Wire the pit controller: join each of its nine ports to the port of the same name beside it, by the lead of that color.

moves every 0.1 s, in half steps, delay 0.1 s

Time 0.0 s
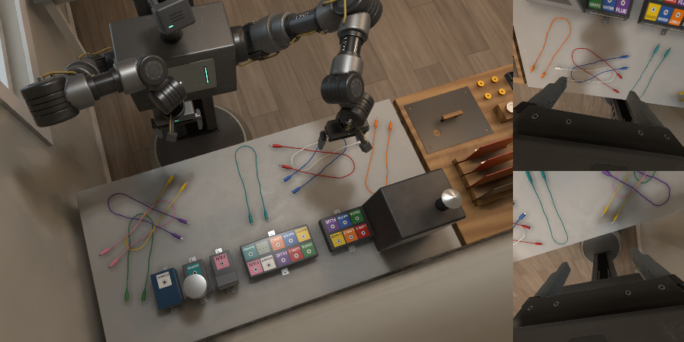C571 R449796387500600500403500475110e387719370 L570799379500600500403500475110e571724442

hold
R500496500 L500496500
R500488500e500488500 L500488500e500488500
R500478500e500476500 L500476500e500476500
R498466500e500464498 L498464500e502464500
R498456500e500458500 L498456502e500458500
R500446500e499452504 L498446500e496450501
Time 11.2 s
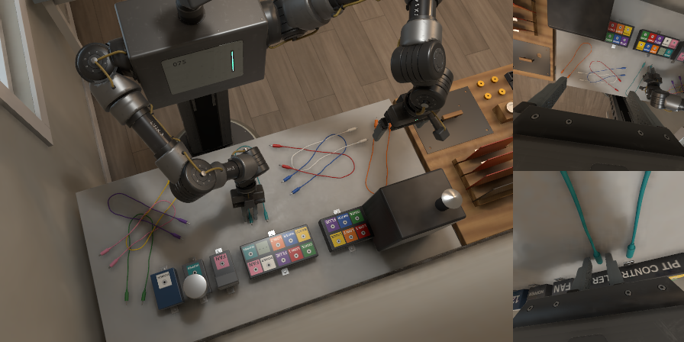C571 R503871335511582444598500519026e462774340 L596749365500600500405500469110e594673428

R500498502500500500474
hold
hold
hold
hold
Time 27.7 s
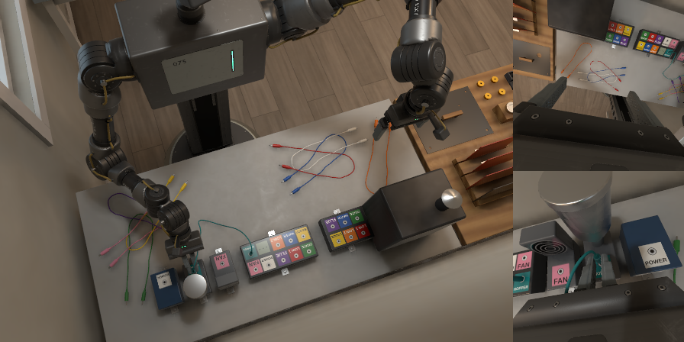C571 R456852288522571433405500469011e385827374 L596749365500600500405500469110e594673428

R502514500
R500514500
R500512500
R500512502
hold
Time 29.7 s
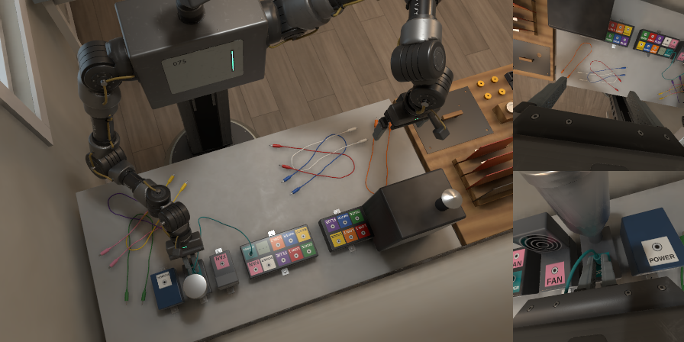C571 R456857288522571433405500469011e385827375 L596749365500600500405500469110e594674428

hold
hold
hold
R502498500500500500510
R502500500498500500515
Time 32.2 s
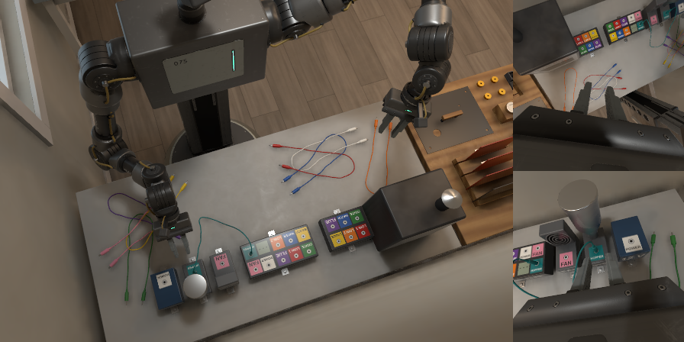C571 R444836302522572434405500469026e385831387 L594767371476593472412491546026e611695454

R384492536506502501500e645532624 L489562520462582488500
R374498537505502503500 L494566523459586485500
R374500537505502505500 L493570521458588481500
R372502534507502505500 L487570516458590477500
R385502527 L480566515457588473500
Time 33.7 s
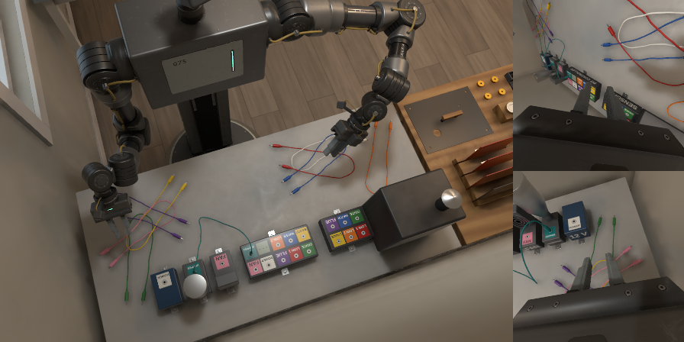C571 R403834315520576438405500470026e403835403 L562829378449575459584555496026e616771464

L401612492443578465500
L412608495443576465500
L433604497445572465500
L458592501452562470500
L482570501462546478500
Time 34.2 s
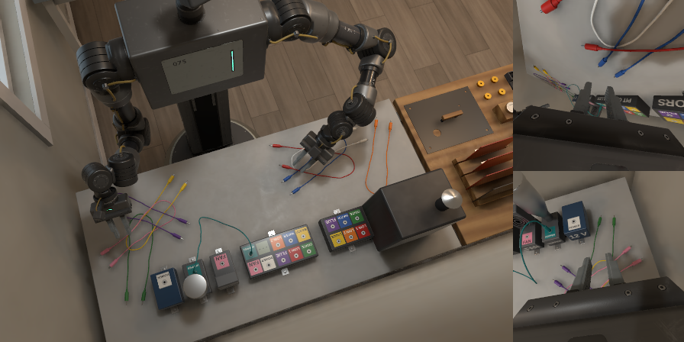C571 R403834315520576438405500470026e403835403 L543855376444572459569513429026e604796462

L494544503475532486500
L500520502487516492500
L500504500
hold
hold
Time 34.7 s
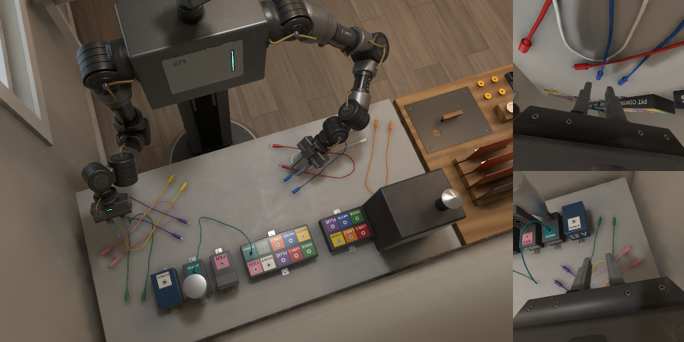C571 R403834315520576438405500470026e403835403 L542861377442571459558500419026e602798462

hold
L486520488
L472538480
L468546479502502500500
L479540483
L488524492
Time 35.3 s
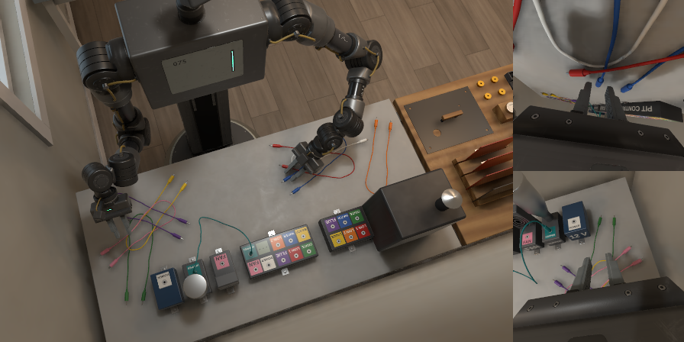C571 R403834315520576438405500470026e403835403 L537869373442571460557501418026e596805458

hold
L500500502
L502500500500500500474
hold
hold
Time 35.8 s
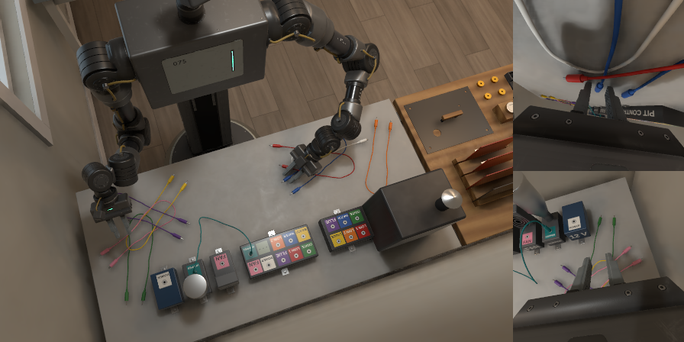C571 R403834315520576438405500470026e403835403 L536870373442571460557500418021e596806458

hold
hold
hold
hold
hold
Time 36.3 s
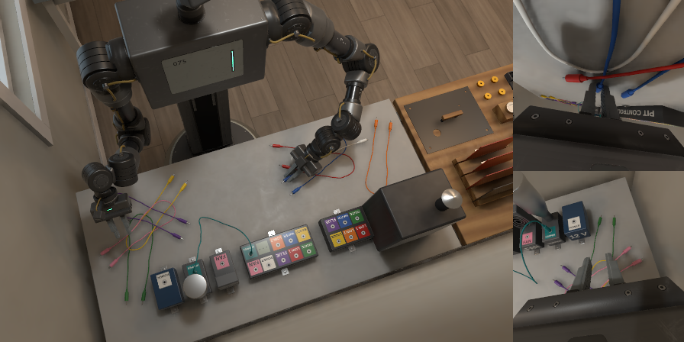C571 R403834315520576438405500470026e403835403 L536870373442571460557501418011e596806458

hold
L498496500
L500478500
L500458500
L502444500
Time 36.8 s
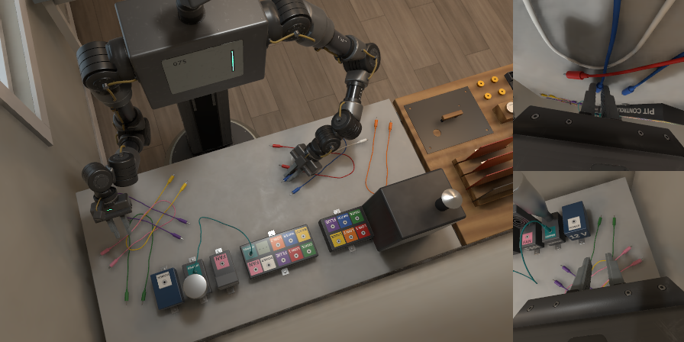C571 R403834315520576438405500470026e403835403 L536866373442571460558500418011e597804458

L500446500
L500464500
hold
hold
hold
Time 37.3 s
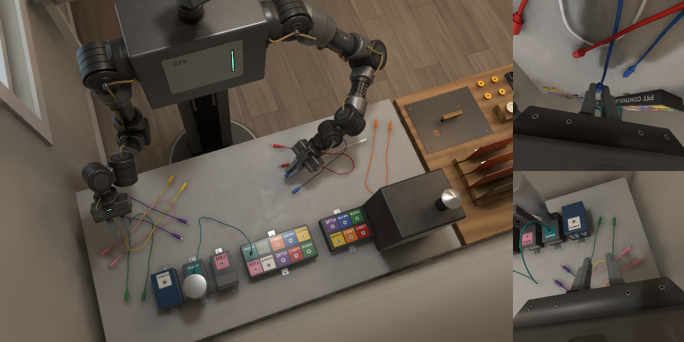C571 R403834315520576438405500470026e403835403 L536859373442571460557501418011e600801457

hold
hold
L500476490
L501452480502494502500
L502438463516476510500
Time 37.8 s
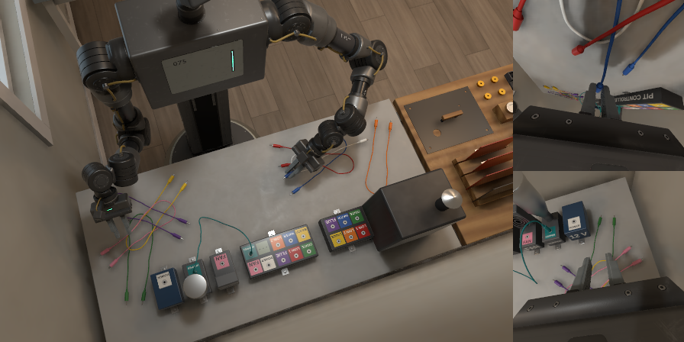C571 R403834315520576438405500470026e403835403 L537856372442571459558500418011e600801457

L500442453530454521500
L501454447540436530500
L502472451544428535500
L504480453545422537500e484520466
L505482455545422539500
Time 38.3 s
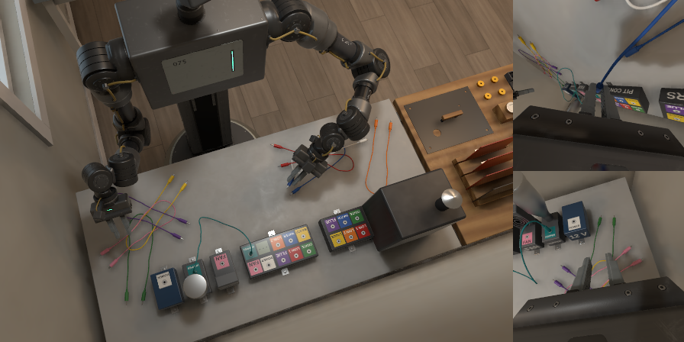C571 R403834315520576438405500470026e403835403 L537845360447572455583535458011e602800447

L505482457543422539500
L505484455543422541500
L503484455540422542500
L504486453540422544500
L504488451538420546500
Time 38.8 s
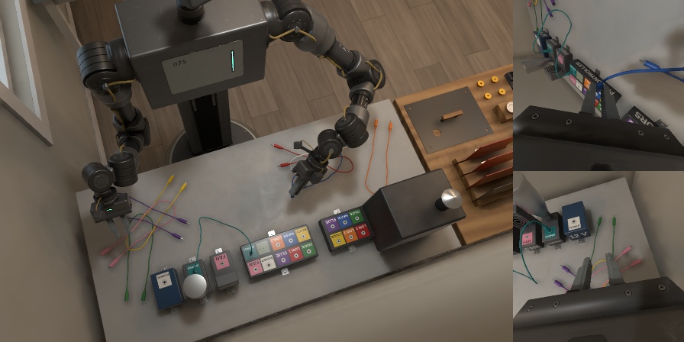C571 R403834315520576438405500470026e403835403 L538841349455572448569566532011e598804439

L504490449536422547500
L501490447534422547500
L501492445532422547500
L499494443531422550500
L498496441529422550500e460522456
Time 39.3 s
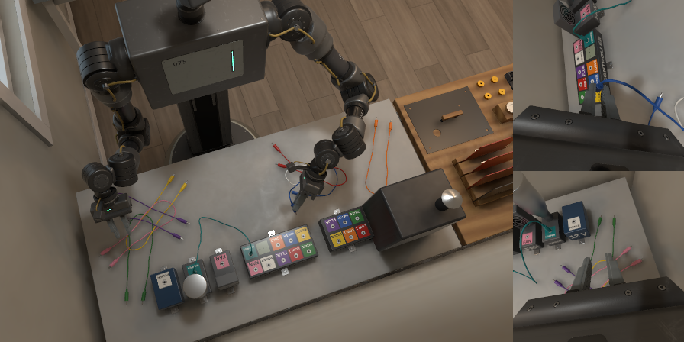C571 R403834315520576438405500470026e403835403 L538838334463572441493561579011e591808426

L498494440529422552500e456522455
L498494440527422552500
L496496440525424553500
L496502442521426553500
L496530454518432548500
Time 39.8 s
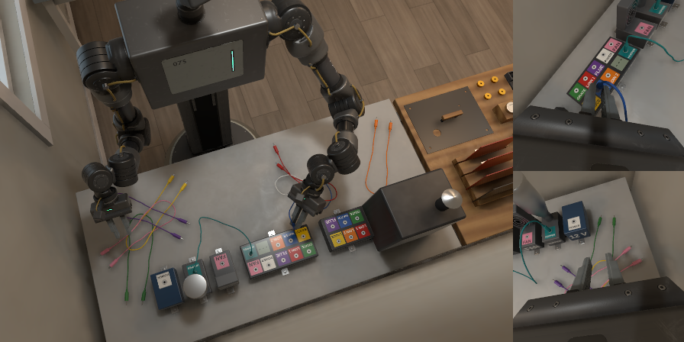C571 R403834315520576438405500470026e403835403 L538837320471572437429528564011e582812417

L497562470515444540500
L498572486509460529500
L501560496505478515500
L502536502501490506500
hold
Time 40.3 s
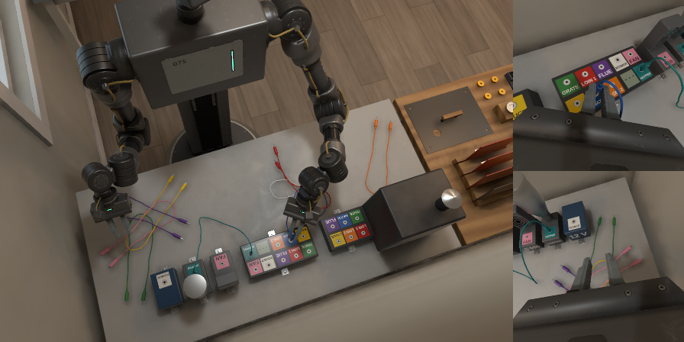C571 R403834315520576438405500470026e403835403 L537851315476571434406500534011e570821420

L500502500
hold
hold
hold
hold
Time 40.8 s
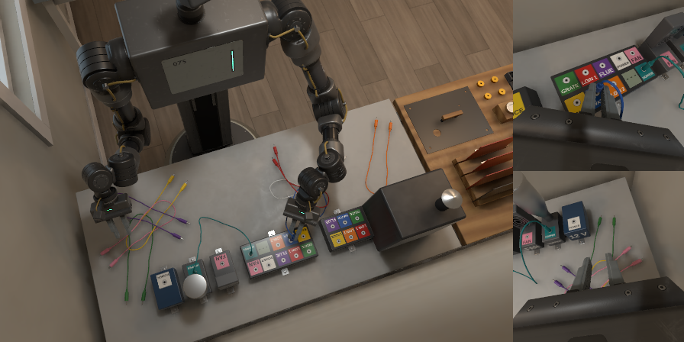C571 R403834315520576438405500470026e403835403 L537852315476571434406500534011e569821420

hold
hold
hold
hold
hold
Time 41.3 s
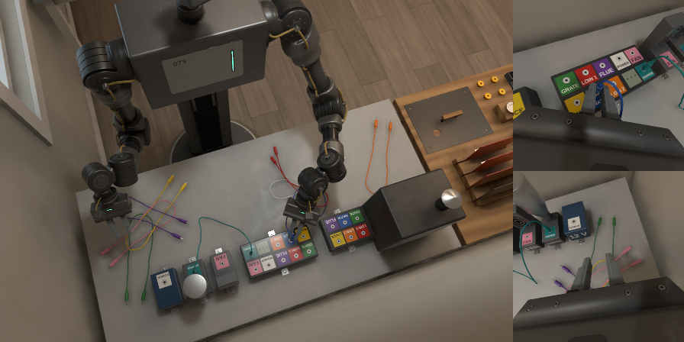C571 R403834315520576438405500470026e403835403 L537852315476571434406500534011e569821420

hold
L500506500
L498512500
L498514500
L498512500
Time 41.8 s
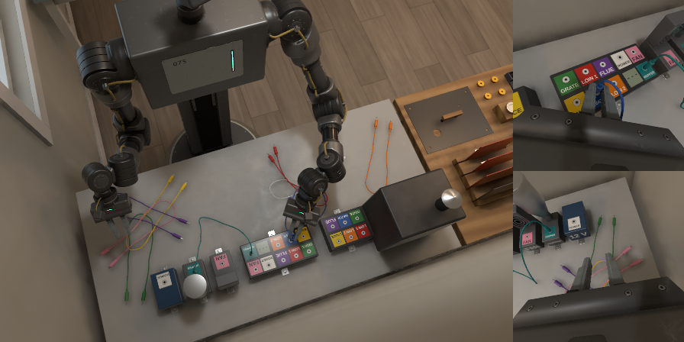C571 R403834315520576438405500470026e403835403 L537853315476571434406500534011e569822421

L500512500
L500512500
L500508500
hold
hold
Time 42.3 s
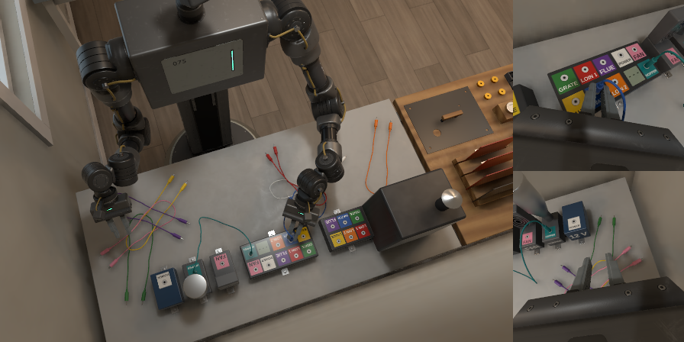C571 R403834315520576438405500470026e403835403 L537855315476571433406500534011e568822422

hold
hold
L500512500
L500518500
L500522500
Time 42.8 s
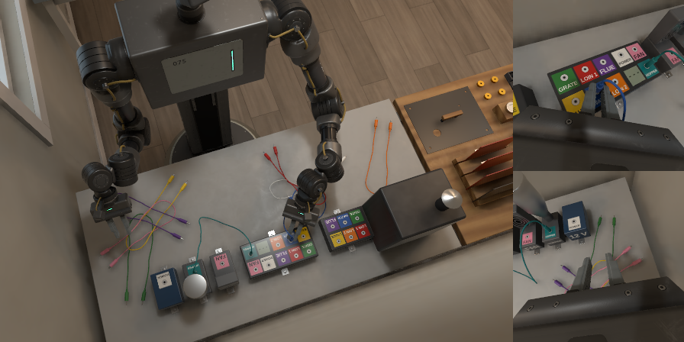C571 R403834315520576438405500470026e403835403 L537856315476570433406500534011e568822422

L500518500
L500518500
hold
hold
L500518498
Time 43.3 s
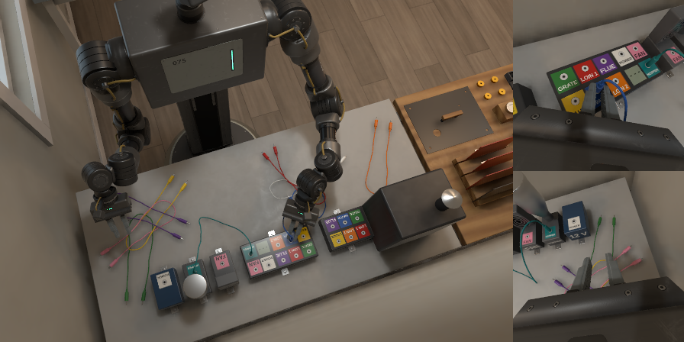C571 R403834315520576438405500470026e403835403 L537857315476570432406501534011e568823423

L500524498
L500530498
L500532500
hold
hold
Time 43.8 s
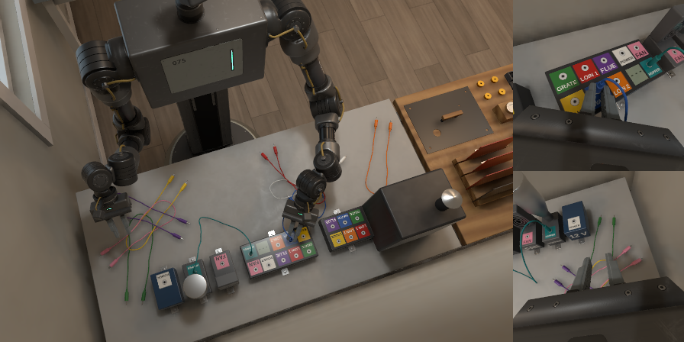C571 R403834315520576438405501470026e403835403 L537858315476569432406501534011e568823423

hold
hold
L500510502
L500498502
L500496502
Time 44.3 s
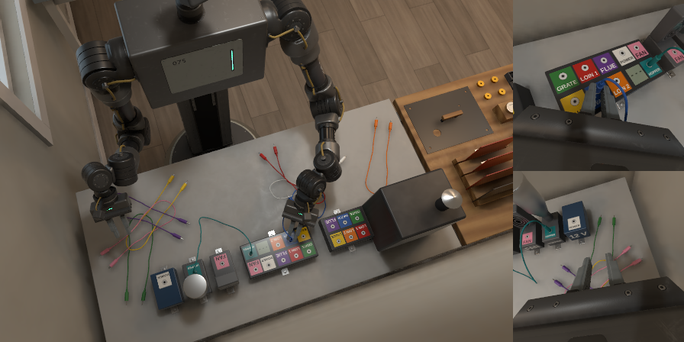C571 R403834315520576438405500470026e403835403 L537858315476570433406500534011e568823423

hold
hold
hold
hold
hold
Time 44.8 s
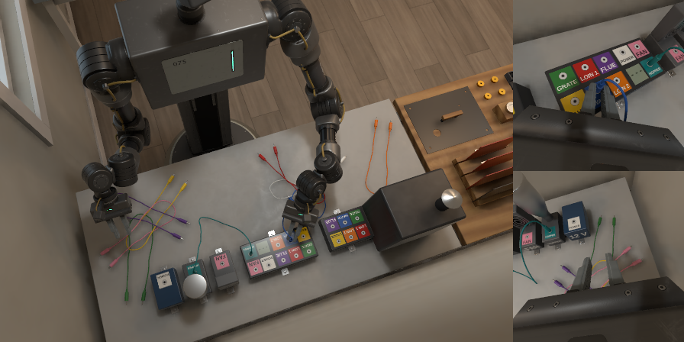C571 R403834315520576438405500470026e403835403 L537858315476571434406500534011e568823422

hold
hold
hold
hold
hold
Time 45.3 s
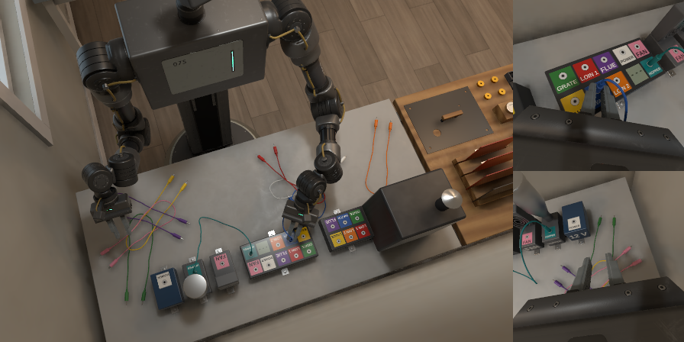C571 R403834315520576438405500470026e403835403 L537858315476571434406500534011e568823422

hold
hold
hold
hold
hold
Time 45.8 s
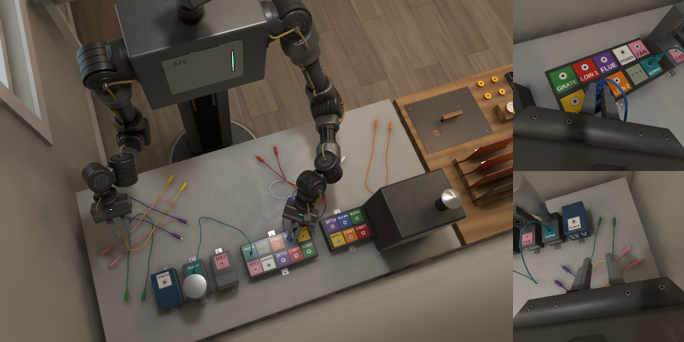C571 R403834315520576438405500470026e403835403 L537858315476571434406500534011e568823422

hold
hold
hold
hold
hold
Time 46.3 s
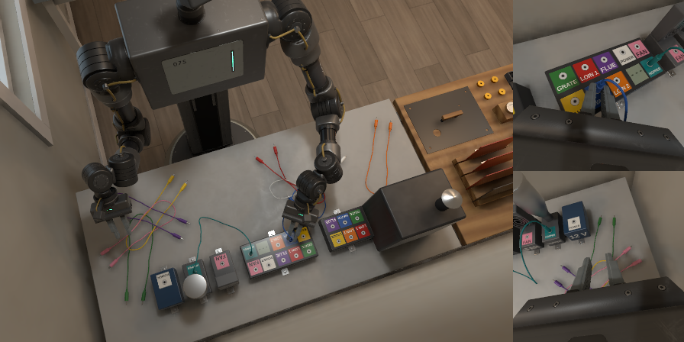C571 R403834315520576438405500470026e403835403 L537858315476571434406500534011e568823422

hold
hold
hold
hold
hold
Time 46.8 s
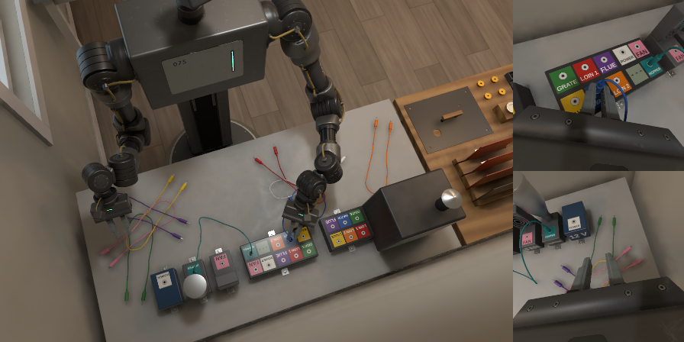C571 R403834315520576438405500470026e403835403 L537858315476571434406500534011e568823422

hold
hold
hold
hold
hold
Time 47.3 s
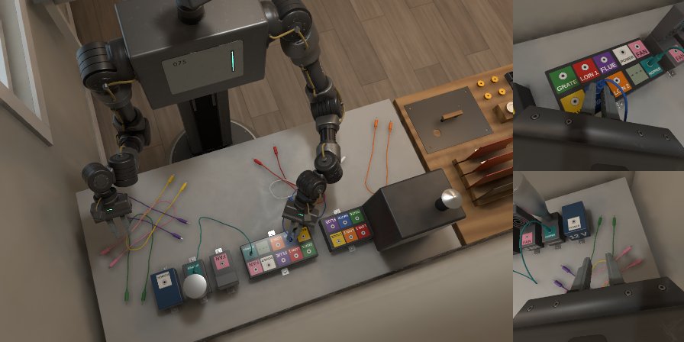C571 R403834315520576438405500470026e403835403 L537858315476571434406500534011e568823422

hold
hold
hold
hold
hold
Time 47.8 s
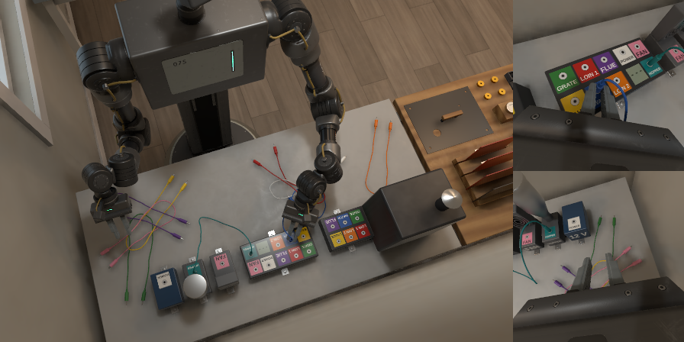C571 R403834315520576438405500470026e403835403 L537858315476571434406500534011e568823422

hold
hold
hold
hold
hold
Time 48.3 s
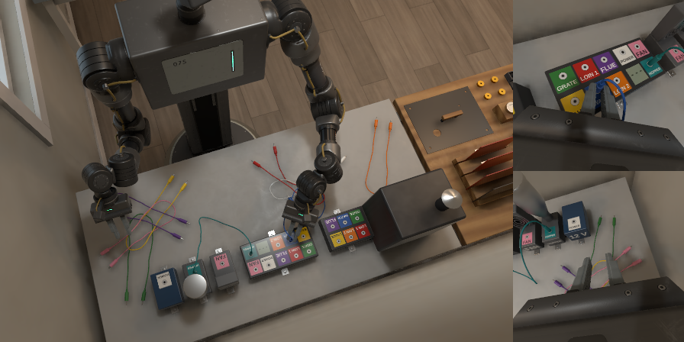C571 R403834315520576438405500470026e403835403 L537858315476571434406500534011e568823422

hold
hold
hold
hold
hold
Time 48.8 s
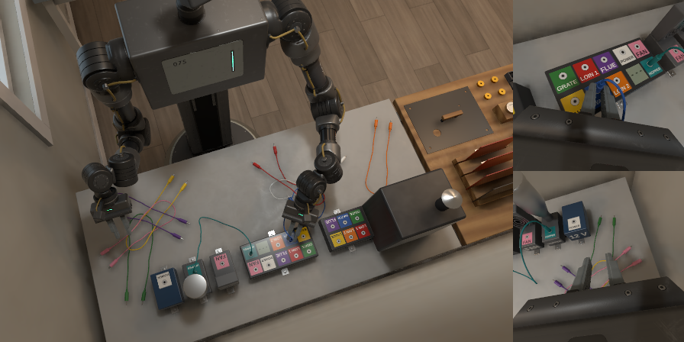C571 R403834315520576438405500470026e403835403 L537858315476571434406500534011e568823422

hold
hold
hold
hold
hold
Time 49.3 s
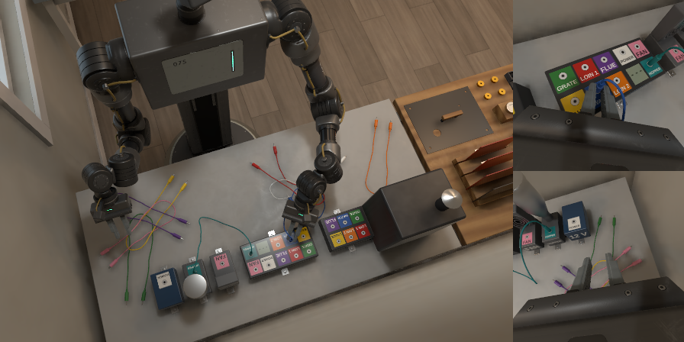C571 R403834315520576438405500470026e403835403 L537858315476571434406500534011e568823422

hold
hold
hold
hold
hold
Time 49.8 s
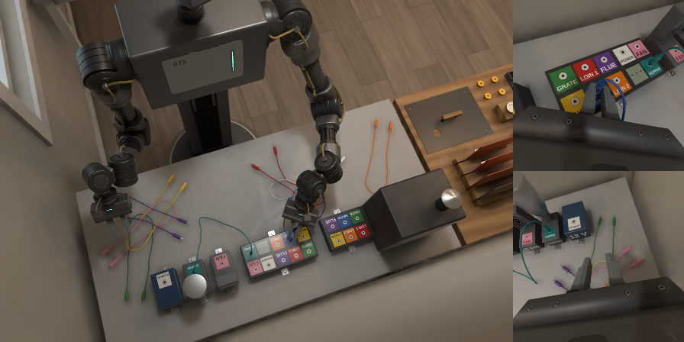C571 R403834315520576438405500470026e403835403 L537858315476571434406500534011e568823422

hold
hold
hold
hold
hold
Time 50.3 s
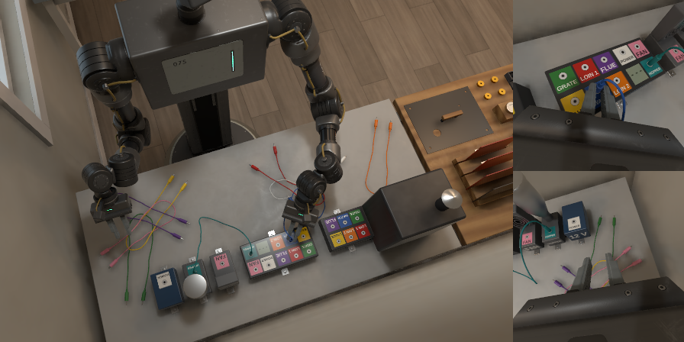C571 R403834315520576438405500470026e403835403 L537858315476571434406500534011e568823422

hold
hold
hold
hold
hold
